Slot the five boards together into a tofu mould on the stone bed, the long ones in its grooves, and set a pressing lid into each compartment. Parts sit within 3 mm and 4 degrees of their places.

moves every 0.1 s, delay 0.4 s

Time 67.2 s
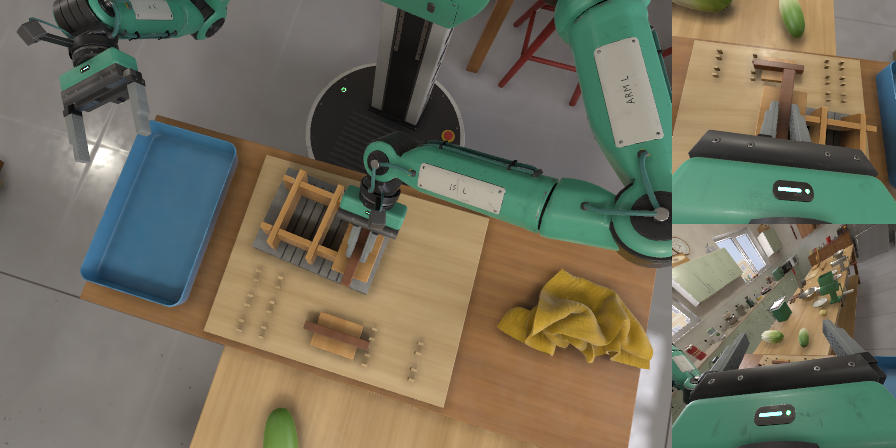C577 R416662316524507403410538480110e421730426 L505723287475573437407500538017e594644283

L502506500
hold
hold
hold
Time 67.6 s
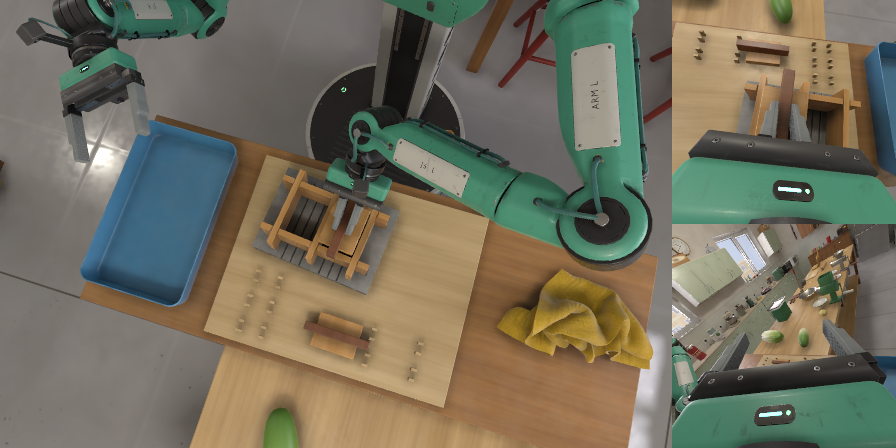C577 R415663316524507403410538480110e421730426 L500727298473573437408500539017e583649283

hold
L501502501
L501505500
L501506501
L501505501
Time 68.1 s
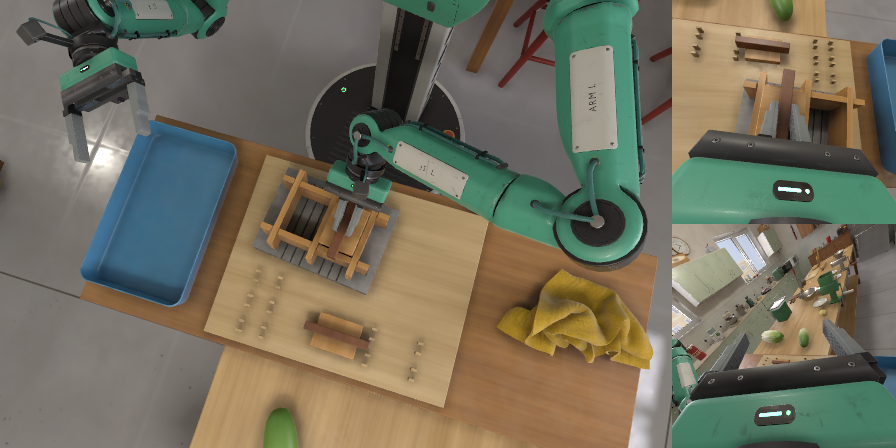C577 R416662316524507403410538480110e421730426 L500729298473573437408500539017e583650283

L501505501
L501505500
L500506500
L501506501
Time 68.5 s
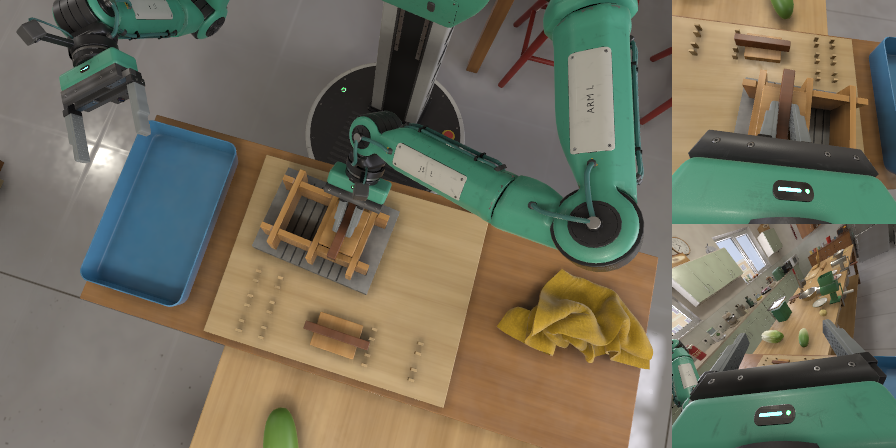C577 R416662316524507403410538480110e421730426 L500731298473573437408500539017e582651283

L501505501
L501504501
hold
hold
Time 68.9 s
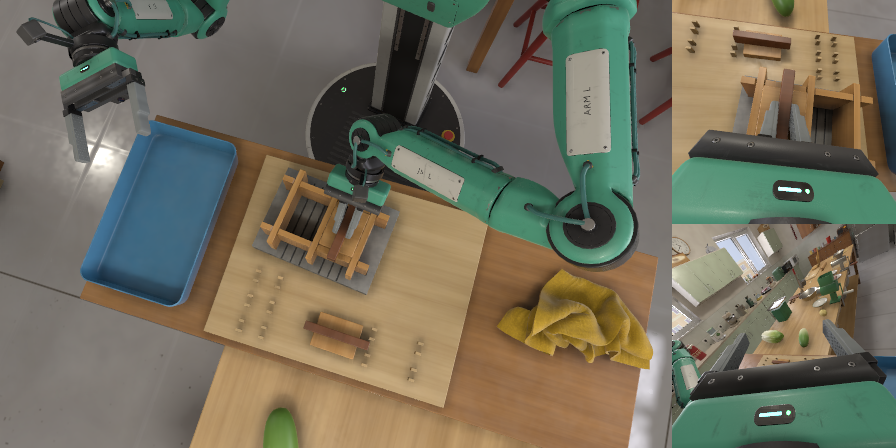C577 R416662316524507403410538480110e421730426 L500734298473573437408500539017e582653283

hold
hold
L501502501500500500517
hold
hold
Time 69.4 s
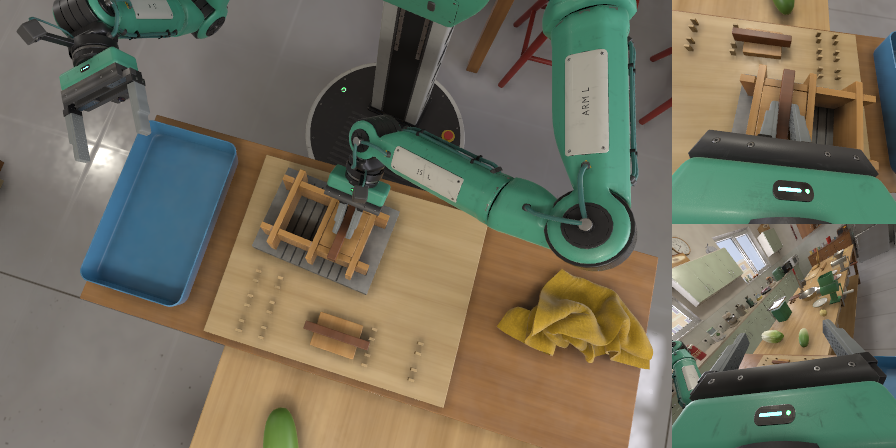C577 R416662316524507403410538480110e421730426 L500735298473573437408500539017e582654283

hold
hold
hold
L502489503
